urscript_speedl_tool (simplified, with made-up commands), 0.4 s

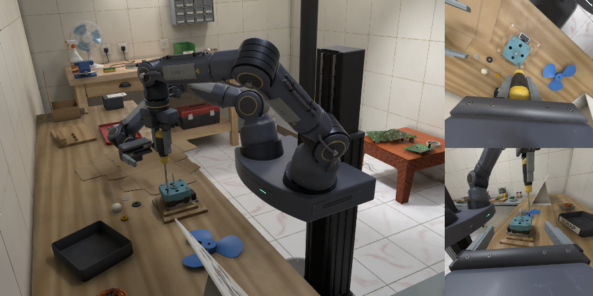R -278 509 1179, 65 7 -76, -76 0 -65, 110. L -196 412 1019, 0 100 0, 81 0 -59, 29. Base. Camera 640, -2 38 92, 100 5 0

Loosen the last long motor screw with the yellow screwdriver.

right: speedl(in_tool([0.000, 0.000, 0.000, 0.00, 0.00, 0.00]), a=5)
right: rq_move(0)
left: speedl(in_tool([-0.002, -0.004, -0.003, 0.00, 0.00, -2.25]), a=5)
left: rq_move(255)
set_base([0.000, 0.000, 0.000])
